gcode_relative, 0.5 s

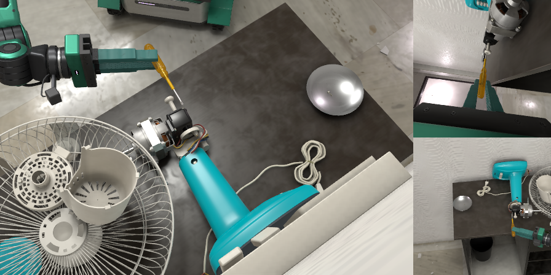R 946 171 54, -28 95 -12, 7 -11 -99, 19. Camera 1404 372 901, -34 -6 -94, -17 98 0

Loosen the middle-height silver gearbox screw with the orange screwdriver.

G91 G1 X2.1 Y1.3 Z-0.6 A5.1 B4.6 C-0.1 S0.0
